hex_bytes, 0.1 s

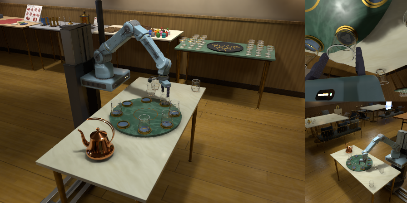R 75 717 1505, 1 100 0, -37 0 93, 72. Base. Camera 827, 0 47 88, 100 0 0

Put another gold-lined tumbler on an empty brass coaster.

7B28236F77FE7FF7E4012800800800
